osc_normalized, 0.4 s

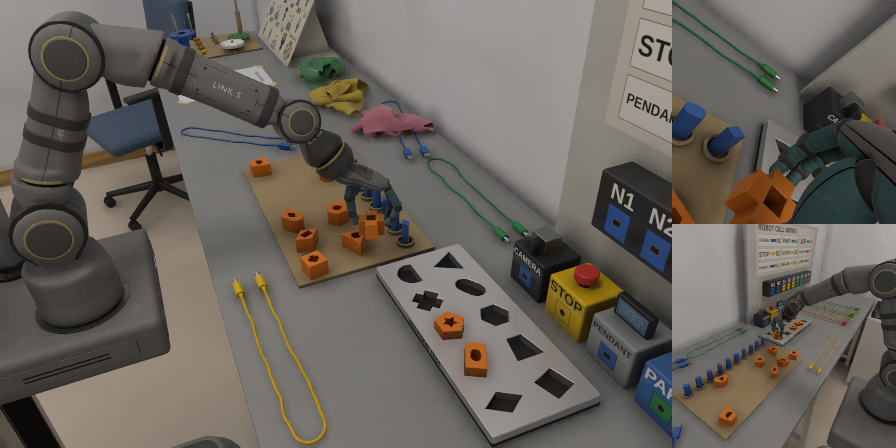R 545 -85 99, 0 0 -100, 91 -41 0, 38, tips 12 13 105, 20 64 106, 6 64 105. Base. Camera 247 -823 635, 25 79 -56, 93 -35 -7

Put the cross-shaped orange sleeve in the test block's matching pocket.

[0.127, -0.628, -0.044, -0.002, 0.005, -0.411, 0.41, 0.000, 0.000, 0.000, 0.000, 0.000, 0.000, 0.000, 0.000, 0.000, 0.000, 0.000, 0.000]
